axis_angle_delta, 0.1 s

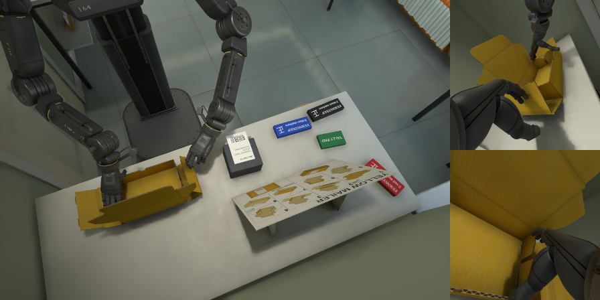R 559 -179 817, 5 -2 -100, 94 -33 5, 81, tips 13 -31 89, 18 110 90, 3 111 90, -11 111 88, -26 105 70. L 545 92 839, 17 -25 -95, -54 79 -31, 51, tips 13 -8 104, 20 -72 105, 5 -71 105, -8 -34 56, -18 -33 50. Base. Camera 899 61 1740, -36 14 -92, 37 93 0

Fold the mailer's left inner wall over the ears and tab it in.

right position: 0.0 0.0 -0.7; rotation: -0.09 0.40 -0.91 0.3; thumb: 0.3 0.1 0.0; index: 0.0 0.0 0.0; middle: 0.0 -0.7 0.4; ring: 0.0 0.0 0.0; little: 0.0 0.1 -0.1
left position: 0.0 -1.8 -0.2; rotation: -0.76 -0.51 -0.40 4.9; gripper: 5.5; thumb: 0.0 0.2 0.0; index: 0.0 -0.2 0.0; middle: 0.0 -0.2 0.0; ring: 0.0 0.0 0.0; little: 0.0 0.0 0.0
base: 0.0 0.0 0.0
